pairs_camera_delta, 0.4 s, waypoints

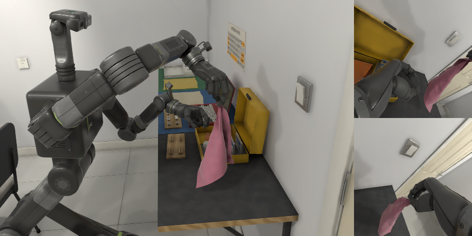R 136 -54 982, 18 94 29, 69 9 -72, 0, tips 17 49 121, 24 55 124, 6 54 124, -10 43 56, -22 42 51. L 89 27 1203, 24 65 -72, -97 14 -19, 26, tips 15 -27 124, 24 -67 126, 6 -68 125, -10 -40 66, -22 -39 60. Base. Camera 713, -5 -91 -41

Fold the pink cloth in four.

R: position x=+0 y=-2 z=-1 rotation rx=-0.1 ry=+0.0 rz=+0.1 thumb thumb_x=+0 thumb_y=+9 thumb_z=-4 index index_x=-2 index_y=-7 index_z=-3 middle middle_x=+0 middle_y=-5 middle_z=-3 ring ring_x=+0 ring_y=+0 ring_z=+0 little little_x=+0 little_y=+0 little_z=+0 | L: position x=+1 y=+1 z=+0 rotation rx=+0.3 ry=+0.1 rz=+0.0 grip=-1 thumb thumb_x=+0 thumb_y=+0 thumb_z=+0 index index_x=+0 index_y=+0 index_z=-1 middle middle_x=+0 middle_y=+0 middle_z=+0 ring ring_x=+0 ring_y=+0 ring_z=+0 little little_x=+0 little_y=+0 little_z=+0 | base forward=-1 left=+0 turn_left=+0.0
